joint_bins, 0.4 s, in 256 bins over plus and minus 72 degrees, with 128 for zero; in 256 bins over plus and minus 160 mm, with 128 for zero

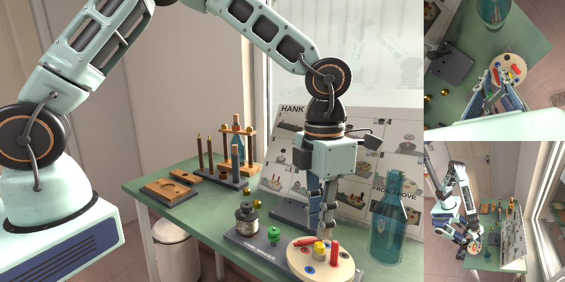R joints 24 39 -34 101 28 48 -30, 357 -382 859, 1 0 -100, -66 -75 0, 21. Torso joints 312. Base. Camera -71 -485 1157, 73 62 -27, 63 -77 -8

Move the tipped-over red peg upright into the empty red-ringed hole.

129 130 129 128 129 126 127 39 128 128 128 128
